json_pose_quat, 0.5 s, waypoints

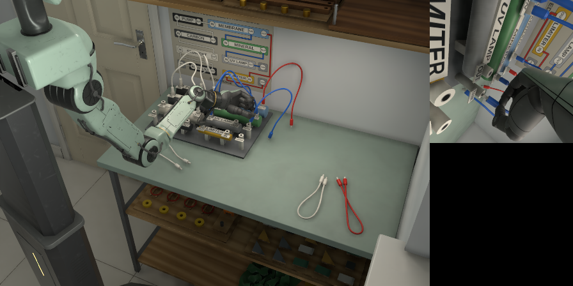R 778 -50 129, 32 -91 -27, 89 38 -23, 0, tips 25 46 130, 25 62 131, 8 54 76, -13 52 67. Base. Camera -414 -946 1249, 55 52 -65, 66 -75 -4
{"arm": {"position": [0.778, -0.050, 0.129], "rotation": [0.445, 0.379, 0.702, -0.407], "gripper": 0.000, "thumb": [0.025, 0.046, 0.130], "index": [0.025, 0.062, 0.131], "middle": [0.008, 0.054, 0.076], "ring": [-0.013, 0.052, 0.067]}, "base": [0.000, 0.000, 0.000]}

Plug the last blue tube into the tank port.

{"arm": {"position": [0.779, -0.050, 0.130], "thumb": [0.026, 0.071, 0.113], "index": [0.030, 0.040, 0.114], "middle": [0.008, 0.054, 0.075]}}
